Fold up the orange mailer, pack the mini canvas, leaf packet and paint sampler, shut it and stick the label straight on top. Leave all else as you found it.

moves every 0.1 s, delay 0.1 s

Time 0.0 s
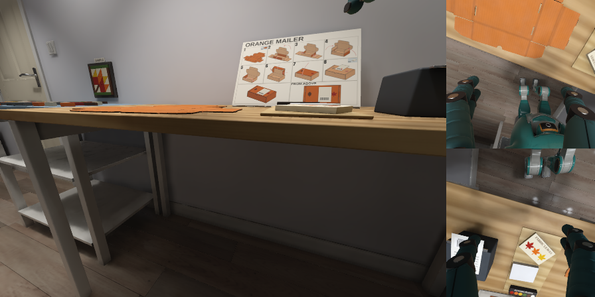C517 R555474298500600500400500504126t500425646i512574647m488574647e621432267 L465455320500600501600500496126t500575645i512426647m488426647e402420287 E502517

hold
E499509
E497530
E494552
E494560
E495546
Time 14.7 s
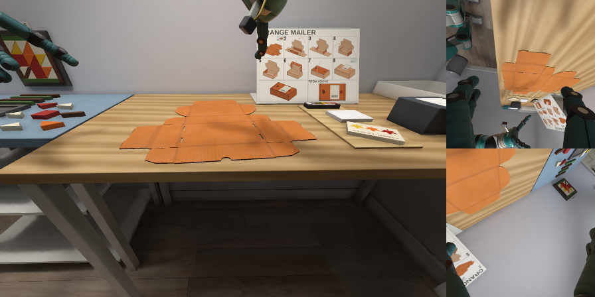C532 R498492357441533574427440468126t500399626i512602629m488602629e602461284 L424505327563577511483500599126t500575645i512426647m488426647e369449248 E500532

R455491483516472502500e488509507
R455494475521469496500e485507508
R457494469527467490500e483502508
R462501465531467485500e482499508
R468510463533467482500e481497508
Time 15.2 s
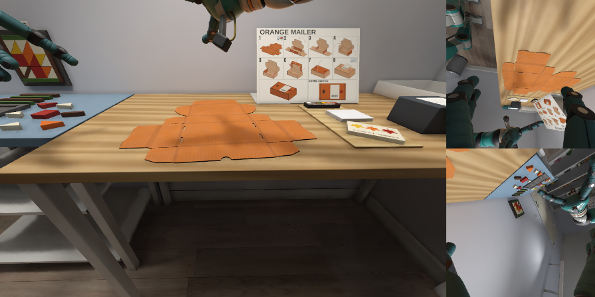C532 R473488343409517538459468415126t500399626i512602629m488602629e594465288 L424504327563577511483500599126t500575645i512426647m488426647e369449248 E500532

R476520464533467479500e481496508
R485527468532469478500e481495507
R494534474530470477500e481495506
R502536481528472476500e481494506
R509540488526474474500e481494505
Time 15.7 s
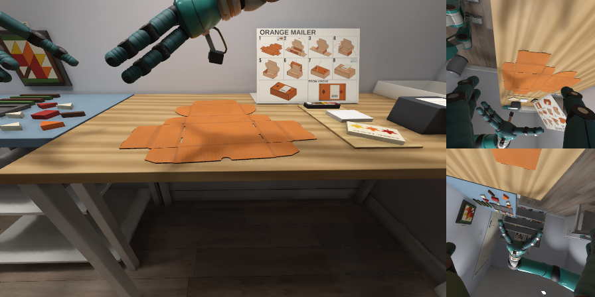C532 R464503325410544498518531407126t500399626i512602629m488602629e584463292 L424505327563577511483500599126t500575645i512426647m488426647e369449248 E500532

R515537496525475474500e482493505
R520532503524477475500e482492504
R524531507521479475500e483494504
R525522513520481475500e483492503
R527520516518483476500e484494503
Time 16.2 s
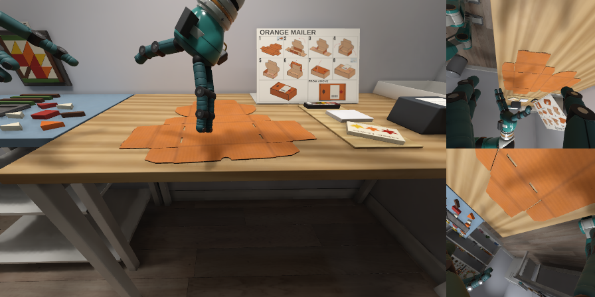C532 R476522325445583493572543446126t500399626i512602629m488602629e574460294 L424505327563577511483500599126t500575645i512426647m488426647e369449248 E500532

R527512518516485477500e487492501
R527509519514487478500e487494501
R524504519512489480500e488495501
R522501517511491482500e490495501
R519499516509493484500e491496500
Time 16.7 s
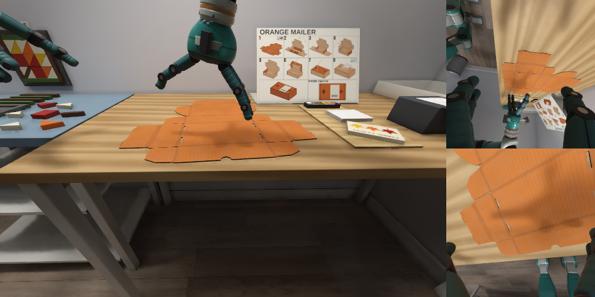C532 R491528336483598508596519477126t500399626i512602629m488602629e567457296 L424505327563577511483500599126t500575645i512426647m488426647e369449248 E500532

R517497514508495487500e492496500
R514497511506496489500e494497500
R511497509505497491500e495498500
R507498506503498494500e496499500
R504497504502498496500e498498500
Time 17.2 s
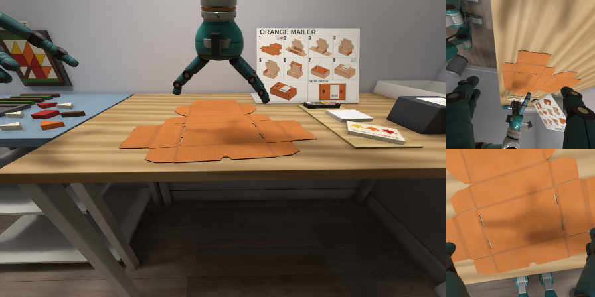C532 R500526343503598519599500487126t500399626i512602629m488602629e563456296 L424505327563577511483500599126t500575645i512426647m488426647e369449248 E500532

hold
hold
hold
hold
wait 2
R500516500t500505505i500494504m500494504 L505511515501496496500
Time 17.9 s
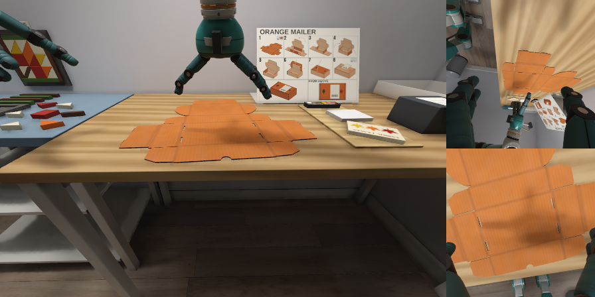C532 R501526344505598520599497489126t500399626i512602629m488602629e563455296 L424504327563577511483500599126t500575645i512426647m488426647e368449248 E500532

R501531499 L511521530502492493500
R500538499i500495503m500495503 L512526537503491492500
R500535500t500505505i500495503m500495503 L512524537504491492500
R500533499t500502501i500498501m500498501 L512525535503490493500
R500528499500499500500t500507505i500496503m500496503 L512524535503490493500
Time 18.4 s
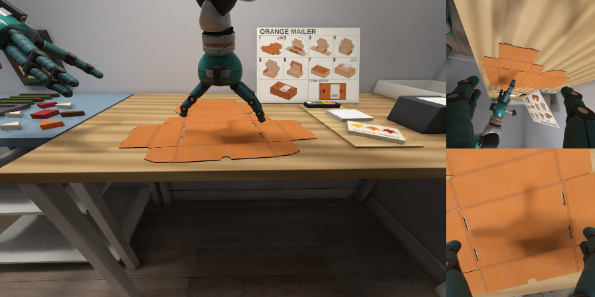C532 R501540343505598520599497488126t500404631i512596633m488596633e562463296 L430514341570568522471499596126t500575645i512426647m488426647e372457257 E500532

R500521500t500502501i500497501m500497501 L513524536503490492500
R501514497t500506504i500497502m500497502 L513525536503490492500
R501507484500502500500t500510506i500494504m500493504 L512525535504491493500
R501506469500503500500t500510506 L511524533503491493500
R501506461499504499500t500508505i500496502m500493504 L507515520502494496500
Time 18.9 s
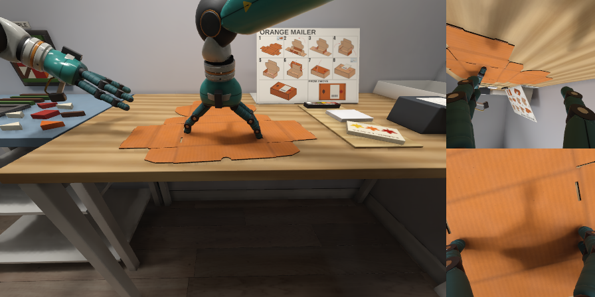C532 R501549341504598521599498488126t500408634i512591636m488594633e562468296 L437527361573557538455499589126t500575645i512426647m488426647e381473269 E500532

R502507460499504499500t500504503i500499500m500494504
R502507459499504499500t500503502i500501499m500495503 L499499501
R502507462498504499500t500501501m500497502
R502507476i500502499
R501507490t500501501i500502499
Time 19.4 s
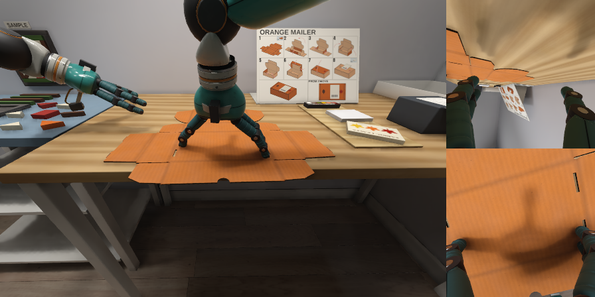C532 R501549322506598521598498481126t500408634i512589637m488593634e567466296 L439531367573553542450500587126t500575645i512426647m488426647e384477271 E500532

R501507495t500501500m500498501 L500499500
hold
R501507495i500501499 L500500501500500499500
R500507488t500501501 L503506502
R500507481500501500500t500503503i500499500m500497502 L506513503501501498500
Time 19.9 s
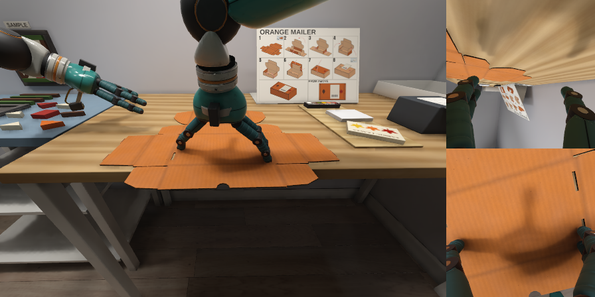C532 R501549319507598520598497480126t500406633i512591636m488593634e567466296 L439531367574553543450500587126t500575645i512426647m488426647e384478271 E500532

R501506478t500506504i500497501m500495503 L507516504502502497500
R501506477 L507516505502502497500
R501507478499501500500t500505503i500499500m500496502 L507516505502501497500
R501507479500501500500t500504503i500501500e499500500 L507515504501501497500
R502507484506500500500t500505503 L504510502501501499500
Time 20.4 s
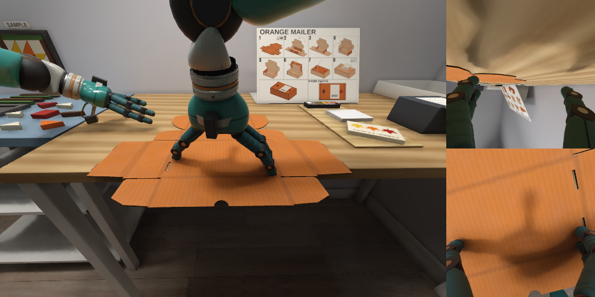C532 R501549309507598521598498479126t500406633i512588636m488593634e568466296 L443540369577548542452500588126t500575645i512426647m488426647e389486274 E500532

R502507491513500500500m500496503
R502508495516501500500m500497502 L500500501500500500500
R501508496516501500500
R502508497516501499500t500506505i500499501m500495503 L500500501
R502508497515500499500t500507505i500498501 L502500501
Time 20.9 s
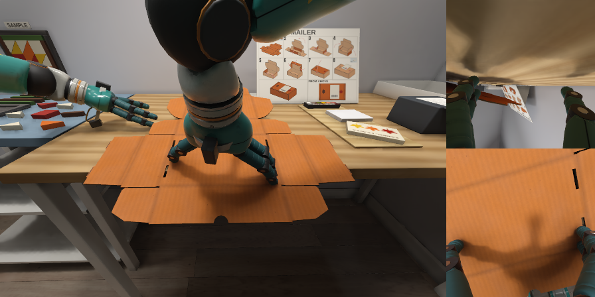C532 R501549307506589545598504479126t500406632i512590636m488593634e565465296 L444542369578547541453500588126t500575645i512426647m488426647e392489275 E500532

R501508498509500499500m500495503 L516500502500501500500
Rt500506504i500499500m500496503 L531500502500503500500
Rt500505503i500501499m500497502 L539500502500504500500e514498511
Rt500504503i500502499m500497502 L539501503500503499500e515499511
Rt500503502m500498502 L539500503500503499500
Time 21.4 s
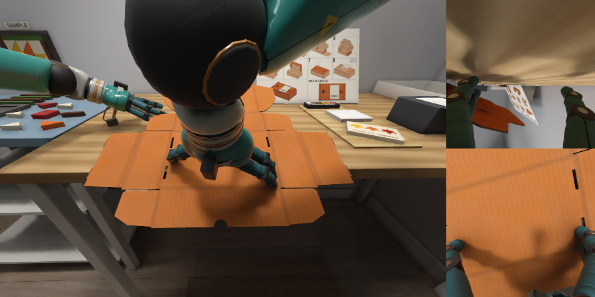C532 R501549306506583555598506480126t500406633i512589636m488593634e562467296 L457541370580547538457500590126t500575645i512426647m488426647e395489278 E500532

Rm500497502 L538501502500503500500
R502507501 L538499503501504500500
R502507501499501499500t500504503 L536501502500503499500
R502507501494501499500i500499500 L522501502500502499500
R502506502489501498500m500497502
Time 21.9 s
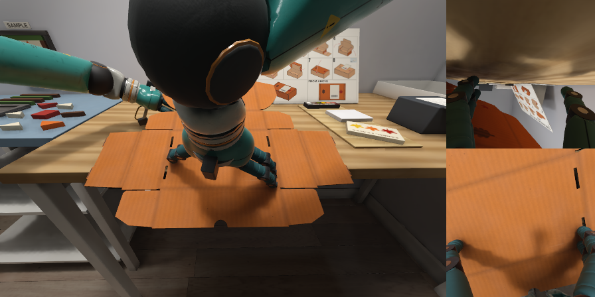C532 R501549306505584554598507480126t500405632i512590636m488593634e562467296 L477541370583545533463500593126t500575645i512426647m488426647e405490284 E500532

R501506503487500498500
R501506503487500498500
R502506504487499497500t500505504
R503506506486499496500
R503506507486499495500t500506504
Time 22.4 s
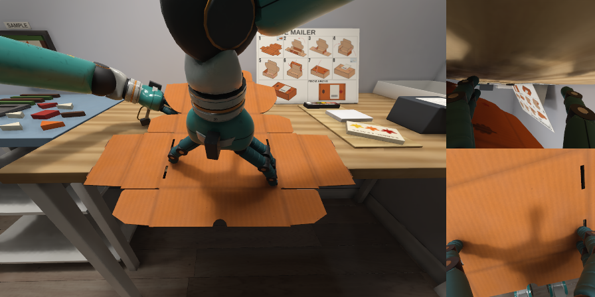C532 R501549307504594534598503480126t500405632i512590636m488592635e567465296 L478541370583545533463500593126t500575645i512426647m488426647e406490284 E500532

R503505507487499494500t500505504
R503503507493498490500t500505503
R502502508500496487500
R501503509505493488500t500503502i500502499m500502499e477493502 L500500501
R501505511507491491500t500504503e483494501
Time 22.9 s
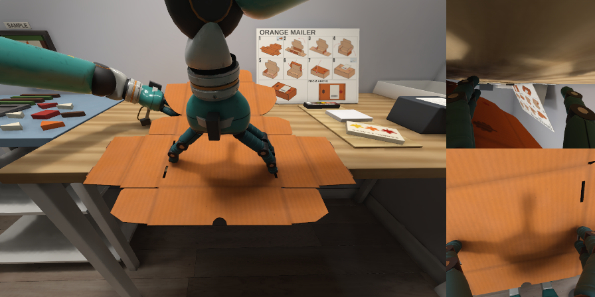C532 R501547309509597525599494488126t500404631i512590636m488590636e567463296 L478541370583545533463499593126t500575645i512426647m488426647e406490284 E500532

R501507512508489493500t500505504
R501508511508489494500
R501513508506493499500t500506505
R501517504505498503500t500507506
Rt500507506m500498501
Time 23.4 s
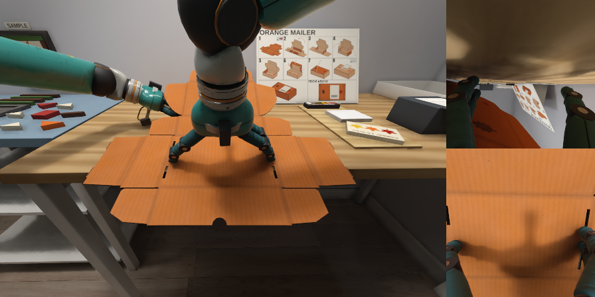C532 R501548314500592539600497506126t500405632i512592635m488595633e568461296 L478541370583545533463499593126t500575645i512426647m488427647e407490284 E500532

R503515502500501499500
Rt500506504m500495503
Rm500494503
R503514502 L501499501m500499499
Rm500493504 L505495494498506502500
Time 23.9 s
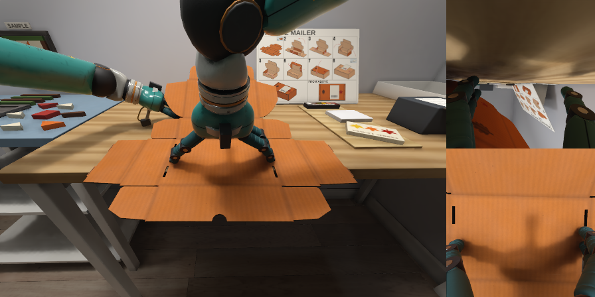C532 R501548314500591541600497506126t500406633i512592635m488595633e569462296 L478542370583545534463499593126t500575645i512426647m488427647e407491284 E500532

Rt500507504m500492504 L512490486498514503500m500498499
L516487481499518503500
Rm500491504 L517487480499519503500m500497499
Rt500508505 L515488479499519504500m500497499
Rt500509506m500491505 L514490478499519505500
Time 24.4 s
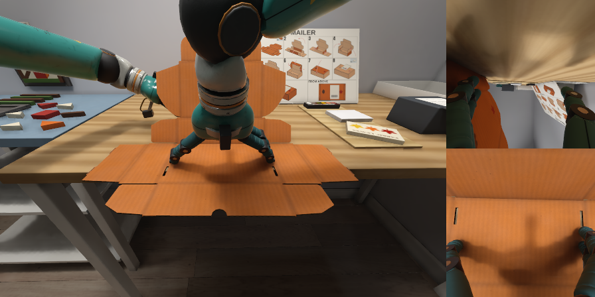C532 R501549314501591541600497506126t500405632i512592635m488594633e568462296 L484536361587548509490499600126t500575646i512426647m488427647e410486287 E500532

Rm500490505 L513495475499517505500
Rt500510507 L512499472499515504500m500495498
L507505471500512505500
Rt500511507m500489505 L505509473500508505500m500494498
L503510480i500493498
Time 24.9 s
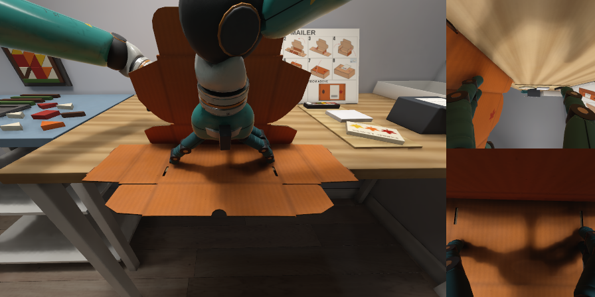C532 R501549314501591541600497506126t500405633i512592635m488594633e568462296 L489534346582556486518499598126t500575646i512434649m488429648e412481289 E500532

Rt500511507m500488506 L502510488i500487496m500492497
Rt500512507 Li500483494m500490496
Rm500487506 L502508496i500479493m500490496
L498505507500497499500i500477491m500490495
Rt500513507m500486506 L492502521500493497500i500475490m500489495
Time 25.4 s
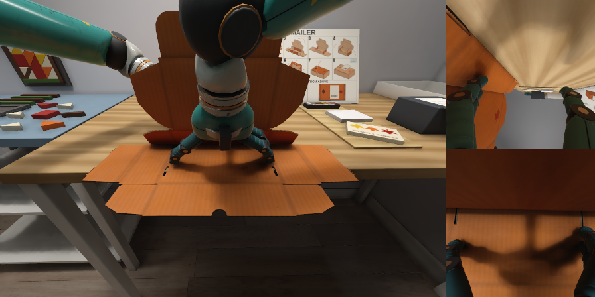C532 R501549314501591541600497506126t500405632i512592635m488594633e568462296 L489534344581557484519500598125t500575646i512438650m488428648e410481289 E500532

L480503529500489496500i500476490
Rt500514508m500486506 L469507530500485497500i500482491m500497499
L464510524500485499500m500505502
Rt500515509m500485506 L462510516500488500500i500495497m500507503
Rm500485507 L462509509501491500500i500498499
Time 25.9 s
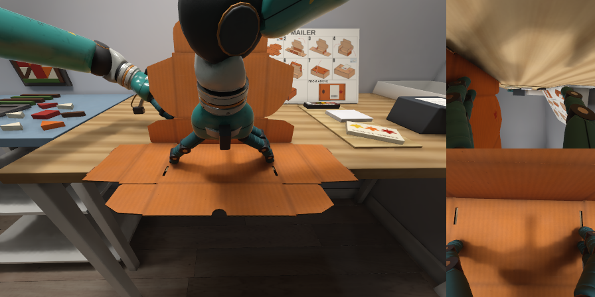C532 R501548314501591541600496506126t500405632i512592635m488593634e568462296 L477536357584553502498501600126t500575645i512415641m488422645e409484288 E500532

L462508504501493501500i500502501
Rt500516510 L463507501500494501500i500504502
L465507499499494501500i500506503
Rt500517510m500484507 L479505491499496501500i500507503e478494487
L496503480500497501500i500507504
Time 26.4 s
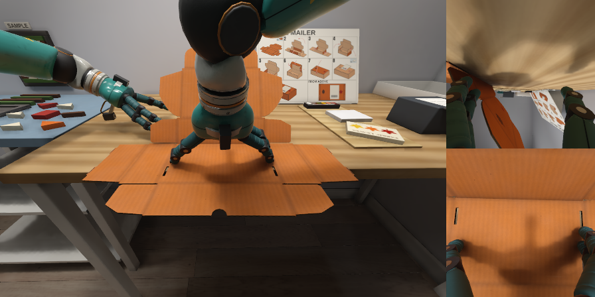C532 R501548314501591541600497506126t500406633i512592635m488593634e568462296 L457540358583555513485500599126t500575646i512419643m488426647e399485282 E500532

L506502474500498501500i500506503
Rt500517509 L507501473
Rm500483507 L502498472
L494496470499501499500m500496499
Rt500517509m500483508 L485493470500503498500
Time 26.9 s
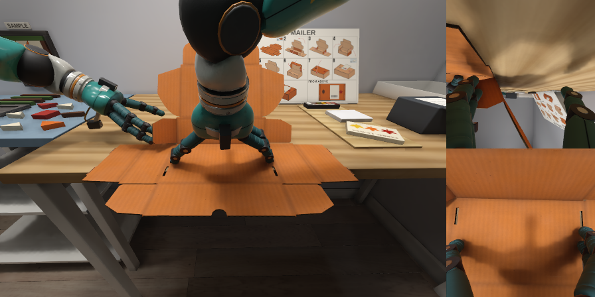C532 R501548314501591541600497506126t500406633i512592635m488593634e568462296 L458539343582555515483500599126t500575646i512426647m488428647e385480272 E500532

L479491471500506498500m500497499
Rt500517509m500483508 L484493481500505498500m500500499
Rt500517509 L494498494m500501500
Rm500482508
Rt500517509
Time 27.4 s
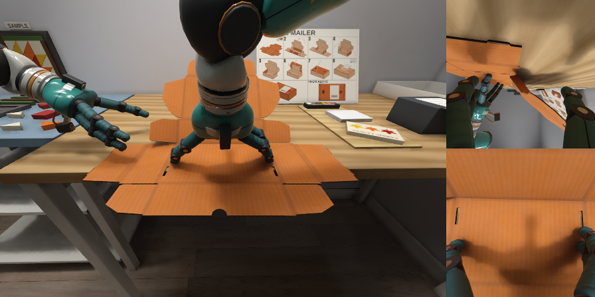C532 R501548314500591541600497506126t500407633i512592635m488593634e568462296 L451536333584553510489500599126t500575646i512426647m488426646e376476263 E500532

hold
hold
L499502502
Rm500481508 L499502503
hold
hold
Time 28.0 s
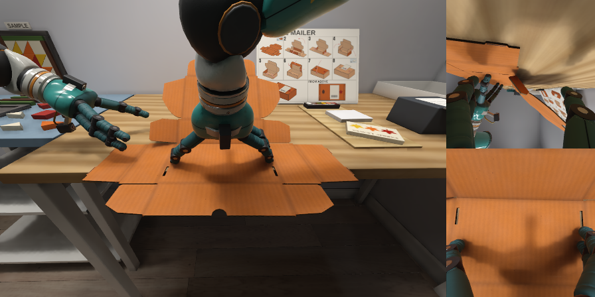C532 R501548314500591541600497506126t500407633i512592635m488593634e568462296 L451536333584553510489500599126t500575646i512426647m488426646e376476263 E500532

R503502501t500515508i500502499m500483508 L497503474500503498500
R505492501t500514508i500503499m500484508 L495505447500506496500
R514490503497501499500t500511506m500488507 L494505436500507495500
R525491504493501500500t500501500m500500501 L494504436500508495500e482488467
R534496505490501501500t500489493m500513494 L495505436500508495500
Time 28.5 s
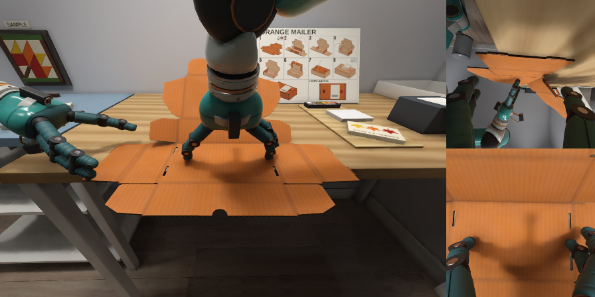C532 R506545315502593537600496505126t500420641i512595634m488578642e572459295 L449538311588548503497500600126t500575646i512426647m488426647e369474252 E500532

R538501506488501500500t500486492m500515493 L495507437500507495500
R531508505490501500500t500489493m500511493 L496514441499507495500
R520513503494501500500t500494496 L497521446499506495500
R510518501497500499500m500502498e503506499 L499529451499504494500
R503517501 L503534458499503494500
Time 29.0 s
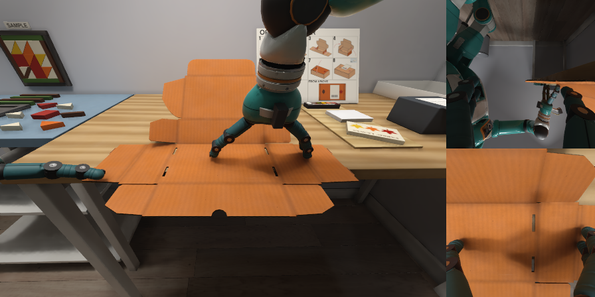C532 R521548316501598521600498504126t500406632i512595634m488593634e587459291 L446545278591540492508500600126t500575646i512426647m488426646e363471237 E500532

R500512500 L516535473500502495500
Rm500501500 L531532489
R501511499499500501500i500501499m500499500 L543521499499501500500e511529516
Rt500503502i500498501m500497502 L549509503e512523521
Rt500506504i500496502m500493504 L551503502e513520521
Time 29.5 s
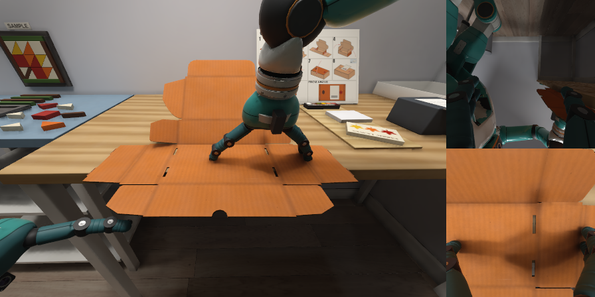C532 R521550317502598521600497504126t500403630i512595633m488596633e586459291 L462560268593534490511500599126t500575646i512426647m488426647e366487237 E500532

Rt500509506i500494504m500491505 L550499501e514518521
L542490502e512509519
Ri500496502m500492505 L532482500e507498517
Rt500507505i500498501m500494504 L517472499e499484511
Rt500506504i500500499m500495503 L505466499500500501500e494474506
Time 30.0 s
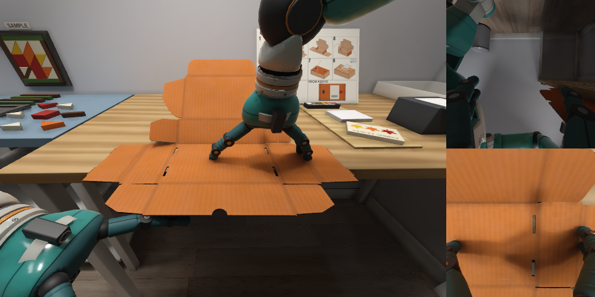C532 R521550317502598521600497504126t500404630i512590636m488595633e586459292 L484554268593534489511500599126t500575646i512426647m488426647e372493248 E500532

Rt500505504i500501500m500496503 L501463507501499503500e495466510
Rt500504503i500501499 L502465517501498506500
Ri500501500 L504474527501497509500
Rm500496503 L505482534502495510500t500502499
Rt500503503 L505493537502495510500
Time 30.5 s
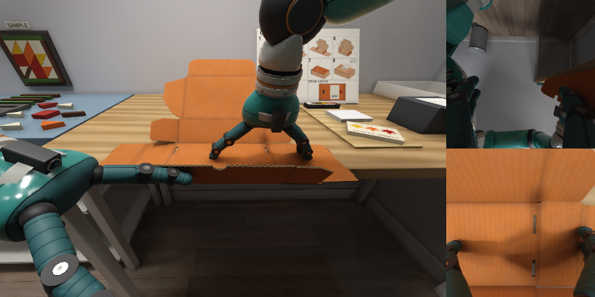C532 R521549317502598521600497503126t500404631i512591635m488596632e586459292 L485538275590544493507501600126t500572647i512426647m488426646e371476256 E500532

L503503536501496509500t500505498
Rt500503502i500501499m500496502 L501505525501498506500t500507497
Rm500497502 Lt500510496
Rt500502502 Lt500511496
Rt500504503m500496502 L498502502t500512495
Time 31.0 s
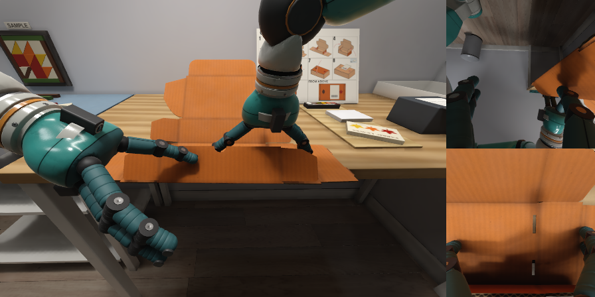C532 R521550317502598521600497503126t500404630i512592635m488596633e586459292 L487538285585553498503500600126t500570647i512426647m488426646e377466266 E500532

Rt500506505i500498502m500494504 L489500488500499499500t500512495
Rt500505504i500498501m500495503 L478500473500499497500
Rt500505503i500499500m500496502 L469505468t500507497
Rt500504502 L464510472t500504498
Rt500503502i500501499m500497502 L462510484t500501499
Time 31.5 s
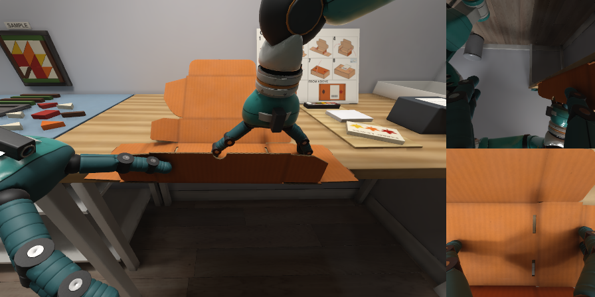C532 R521549317502598521600497503126t500404631i512591635m488596633e586459292 L476538274586550499502499600126t500581643i512426647m488426647e370467254 E500532

Ri500502499 L462508495t500496502
Rt500505504i500500501m500496503 L462506500t500494503
Ri500499501m500495503 L465505503t500494503
L482503513
Rt500505504 L501502523500501501500
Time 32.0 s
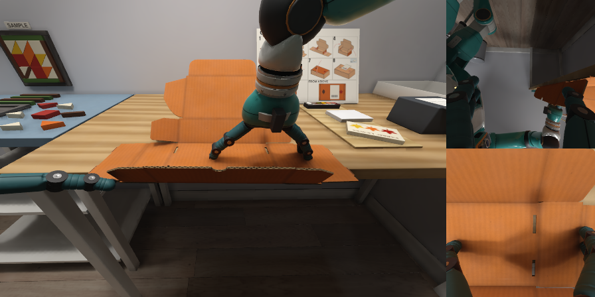C532 R521549317502598521600497503126t500404631i512592635m488596633e586459292 L457542273586550499501500600126t500576645i512426647m488426646e363463238 E500532

L510501528500501502500
Rt500504503m500496503 L509500529499500503500
Rt500503502i500501499m500497502 L502498529500499503500
L494496530500500504500
Rt500502502i500501499m500497502 L485494531500500505500t500502499e504491510
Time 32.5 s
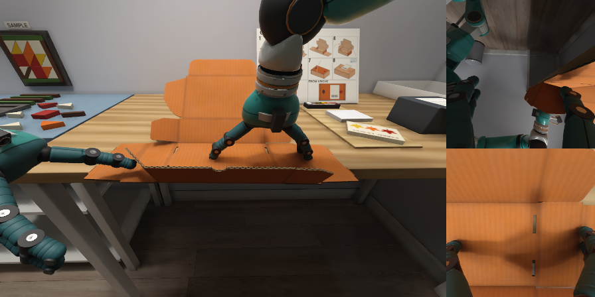C532 R521549317502598521600497503126t500404631i512592635m488596632e586459292 L459541287584554498502500600126t500574646i512426647m488426647e366466245 E500532

L481494529500500505500e504489509
L487496518e502494504
Ri500501500 L496499506500500501500
hold
Rt500502501m500498501
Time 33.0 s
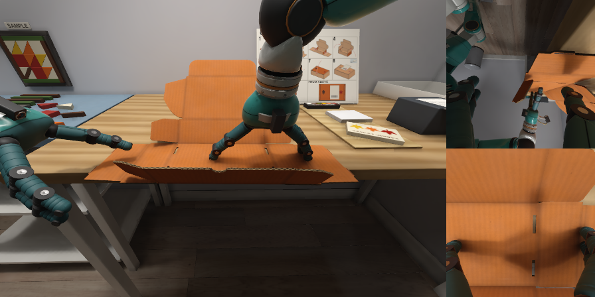C532 R521550317502598521600497503126t500404631i512593634m488596633e586459291 L453540297581559498502500600126t500576645i512426647m488426647e367463249 E500532

Lt500499500
hold
Rt500504503i500499501m500496502
Rt500507505i500496502m500494504 L500500500
Rt500509506i500495503m500493505
hold
Rt500507505i500498501m500494504
